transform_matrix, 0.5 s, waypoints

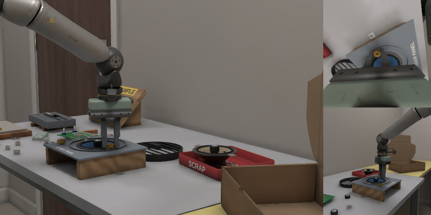R 434 -42 78, 0 0 -100, -92 39 0, 21. Camera -320 -1270 408, 60 79 -16, 80 -60 0
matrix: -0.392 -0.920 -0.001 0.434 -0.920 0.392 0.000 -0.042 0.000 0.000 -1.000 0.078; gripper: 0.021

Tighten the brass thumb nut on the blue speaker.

matrix: -0.985 -0.174 0.000 0.434 -0.174 0.985 0.000 -0.042 0.000 0.000 -1.000 0.078; gripper: 0.000
